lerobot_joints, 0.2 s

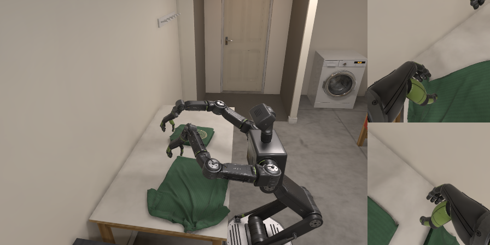R joints 116 39 -103 61 -90 69 -153, 654 -308 255, -1 0 -100, 100 -7 -1, 50, tips 15 14 125, 21 79 125, 4 79 125, -12 79 122, -28 81 109. L joints 100 6 -75 73 62 -91 60, 574 -42 230, 0 1 -100, -100 6 0, 49, tips 15 -15 125, 21 -79 125, 4 -79 126, -13 -79 122, -28 -81 109. Torso joints 317. Base. Camera 388 1266 1201, 8 -87 -49, -100 -6 -6
{"right_j1.pos": 115.6, "right_j2.pos": 38.9, "right_j3.pos": -102.9, "right_j4.pos": 61.2, "right_j5.pos": -90.3, "right_j6.pos": 69.4, "right_j7.pos": -153.2, "right_grip.pos": 52, "right_thumb_x.pos": 14.7, "right_thumb_y.pos": 14.1, "right_thumb_z.pos": 124.6, "right_index_x.pos": 21.0, "right_index_y.pos": 79.1, "right_index_z.pos": 125.2, "right_middle_x.pos": 3.8, "right_middle_y.pos": 79.1, "right_middle_z.pos": 125.0, "right_ring_x.pos": -12.3, "right_ring_y.pos": 79.4, "right_ring_z.pos": 121.6, "right_little_x.pos": -27.7, "right_little_y.pos": 81.4, "right_little_z.pos": 109.4, "left_j1.pos": 100.0, "left_j2.pos": 5.9, "left_j3.pos": -75.1, "left_j4.pos": 73.1, "left_j5.pos": 61.9, "left_j6.pos": -91.0, "left_j7.pos": 60.1, "left_grip.pos": 51, "left_thumb_x.pos": 15.1, "left_thumb_y.pos": -14.8, "left_thumb_z.pos": 124.7, "left_index_x.pos": 21.1, "left_index_y.pos": -79.1, "left_index_z.pos": 125.5, "left_middle_x.pos": 4.0, "left_middle_y.pos": -78.9, "left_middle_z.pos": 125.6, "left_ring_x.pos": -12.9, "left_ring_y.pos": -79.4, "left_ring_z.pos": 121.5, "left_little_x.pos": -28.0, "left_little_y.pos": -81.5, "left_little_z.pos": 108.8, "t1.pos": 317.4, "forward.pos": 0.0, "left.pos": 0.0, "turn_left.pos": 0.0}

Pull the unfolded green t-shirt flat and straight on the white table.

{"right_j1.pos": 115.6, "right_j2.pos": 38.8, "right_j3.pos": -102.9, "right_j4.pos": 61.2, "right_j5.pos": -90.3, "right_j6.pos": 69.4, "right_j7.pos": -153.1, "right_grip.pos": 52, "right_thumb_x.pos": 14.9, "right_thumb_y.pos": 13.9, "right_thumb_z.pos": 124.6, "right_index_x.pos": 21.0, "right_index_y.pos": 79.3, "right_index_z.pos": 125.3, "right_middle_x.pos": 3.9, "right_middle_y.pos": 79.1, "right_middle_z.pos": 125.0, "right_ring_x.pos": -12.2, "right_ring_y.pos": 79.3, "right_ring_z.pos": 121.5, "right_little_x.pos": -27.7, "right_little_y.pos": 81.6, "right_little_z.pos": 109.4, "left_j1.pos": 100.0, "left_j2.pos": 5.9, "left_j3.pos": -75.1, "left_j4.pos": 73.2, "left_j5.pos": 61.8, "left_j6.pos": -91.0, "left_j7.pos": 60.2, "left_grip.pos": 52, "left_thumb_x.pos": 15.2, "left_thumb_y.pos": -14.6, "left_thumb_z.pos": 124.7, "left_index_x.pos": 21.0, "left_index_y.pos": -79.3, "left_index_z.pos": 125.5, "left_middle_x.pos": 4.1, "left_middle_y.pos": -79.1, "left_middle_z.pos": 125.6, "left_ring_x.pos": -12.9, "left_ring_y.pos": -78.9, "left_ring_z.pos": 121.6, "left_little_x.pos": -27.9, "left_little_y.pos": -80.9, "left_little_z.pos": 108.7, "t1.pos": 317.4, "forward.pos": 8.3, "left.pos": 14.4, "turn_left.pos": -4.3}
